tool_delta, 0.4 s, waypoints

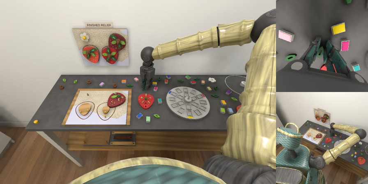R 58 592 634, 0 100 0, 73 0 -69, 20. Base. Head -22 46. Camera 610, 0 72 69, 100 0 0

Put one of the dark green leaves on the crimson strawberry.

R499499463499501499494 B500500500 E500500
